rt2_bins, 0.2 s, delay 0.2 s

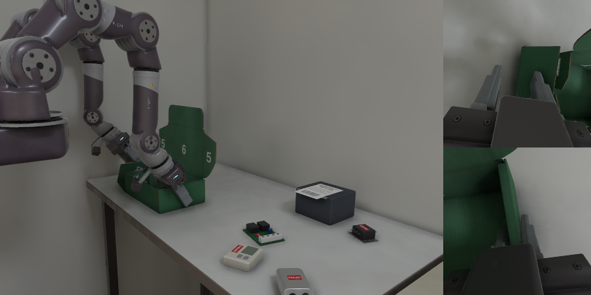R 450 -121 24, 54 0 -84, 0 -100 0, 14. L 451 206 68, 55 -29 -78, 1 -94 35, 46. Base. Camera -67 -961 375, 60 77 -19, 79 -61 0

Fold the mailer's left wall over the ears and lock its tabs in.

0 128 128 128 128 128 128 225 128 109 131 114 128 128 128 128 128 128
